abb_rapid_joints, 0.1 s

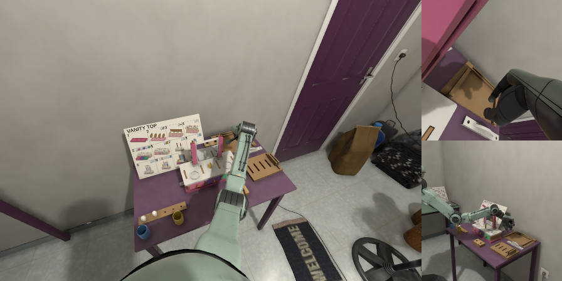R joints 41 41 69 11 -66 -36, 695 -475 125, 6 -28 -96, 98 -16 10, 7, tips 19 38 148, 21 75 150, 7 52 90, -14 48 80. Torso joints 580. Base. Head -23 43. Camera 106 -33 805, 67 -29 -69, -40 -92 0
MoveAbsJ [40.6,41.1,69.4,10.7,-66.2,-36.4], vmax, fine, tool0;
g_MoveTo 6.7;
Set_thumb [19.5,37.8,148.4];
Set_index [21.2,74.9,149.9];
Set_middle [7.5,52.3,90.1];
Set_ring [-13.6,48.4,79.6];
Set_torso [580.0];
Set_base [0.0,0.0,0.0];
Set_head [-23.4,43.5];

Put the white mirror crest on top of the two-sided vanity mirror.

MoveAbsJ [42.7,41.1,63.1,10.0,-56.3,-43.1], vmax, fine, tool0;
g_MoveTo 7.0;
Set_thumb [19.5,37.6,148.4];
Set_index [21.0,75.2,150.0];
Set_middle [7.4,52.3,90.1];
Set_ring [-13.7,48.4,80.2];
Set_base [0.1,0.0,0.0];
Set_head [-23.4,43.6];
